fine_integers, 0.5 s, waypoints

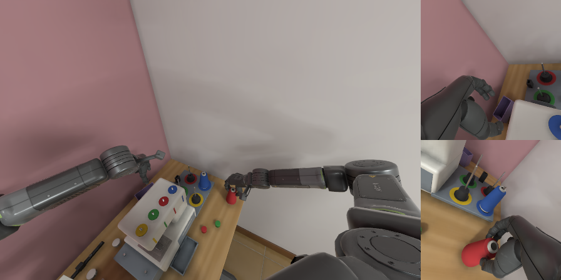R 404 -272 95, 0 0 -100, 87 49 0, 35, tips 15 20 124, 23 70 125, 6 69 125, -10 41 63, -21 40 57. L 492 101 297, 0 0 -100, -100 0 0, 52, tips 15 -13 124, 24 -81 126, 6 -81 125, -10 -40 66, -21 -39 59. Base. Camera 72 -30 778, 72 -26 -64, -33 -94 0
40425,-27216,9530,-15884,-27099,19,3452,1513,2036,12409,2349,7033,12514,595,6942,12519,-1013,4054,6274,-2113,4011,5675,49201,10115,29708,22202,-22194,-55,5214,1516,-1346,12435,2401,-8069,12576,624,-8051,12517,-1016,-3979,6576,-2127,-3905,5931,0,0,0

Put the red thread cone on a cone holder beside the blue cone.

43567,-24312,16848,-16978,-26417,-16,1964,1586,3457,12124,2283,6316,12335,593,6216,12321,-1009,4101,5854,-2128,4065,5381,49206,10122,29708,22199,-22193,-50,5252,1523,-1355,12437,2400,-8120,12572,621,-8057,12513,-1019,-3985,6594,-2097,-3906,5931,3,0,3
